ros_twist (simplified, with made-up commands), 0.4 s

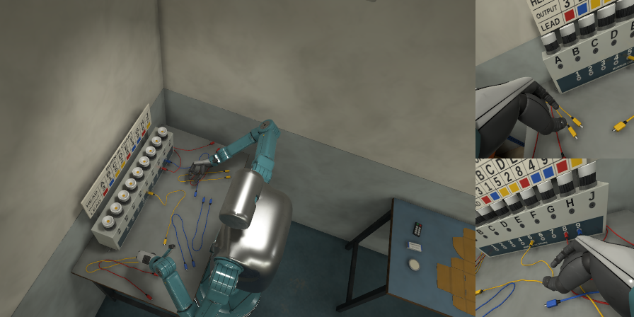R 385 -288 112, 9 83 -55, 95 -23 -20, 13, tips 15 27 124, 15 67 125, 6 43 74. L 416 186 136, 9 -31 -95, -99 -15 -5, 12, tips 15 -28 124, 15 -66 125, 6 -44 74. Base. Camera 76 561 1726, 6 -55 -83, -94 -31 14

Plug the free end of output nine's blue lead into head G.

right_twist: {linear: {x: -0.017, y: -0.047, z: -0.029}, angular: {x: -0.03, y: -0.19, z: 0.39}}
right_gripper: {position: 0.012}
right_thumb: {thumb_x: 0.000, thumb_y: 0.000, thumb_z: 0.000}
right_index: {index_x: 0.000, index_y: 0.000, index_z: 0.000}
right_middle: {middle_x: 0.000, middle_y: 0.000, middle_z: 0.000}
left_twist: {linear: {x: 0.000, y: 0.000, z: 0.000}, angular: {x: 0.00, y: 0.00, z: 0.00}}
left_gripper: {position: 0.012}
left_thumb: {thumb_x: 0.000, thumb_y: 0.000, thumb_z: 0.000}
left_index: {index_x: 0.000, index_y: 0.000, index_z: 0.000}
left_middle: {middle_x: 0.000, middle_y: 0.000, middle_z: 0.000}
cmd_vel: {linear: {x: 0.000, y: 0.000}, angular: {z: 0.000}}
